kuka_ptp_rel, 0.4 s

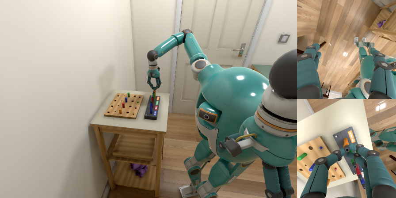R joints 78 124 -72 130 -71 75 67, 276 -436 973, -5 1 -100, -73 69 5, 3, tips 0 -10 145, 12 13 147, -12 7 146. L joints 28 127 15 106 -47 103 -60, 317 371 1203, 0 0 -100, 0 -100 0, 126, tips 0 75 145, 12 -74 147, -12 -74 147. Torso joints 456. Base. Camera 562 499 1525, -21 -81 -55, -97 26 -1

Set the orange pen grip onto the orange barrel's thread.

R: PTP_REL {A1 -1.87, A2 2.04, A3 -0.48, A4 -0.79, A5 1.83, A6 -3.62, A7 44.19}
R: GRIP(0.0)
L: PTP_REL {A1 -0.42, A2 0.06, A3 -0.05, A4 0.06, A5 -0.02, A6 -0.28, A7 -0.12}
SET_torso({t1 1.0})
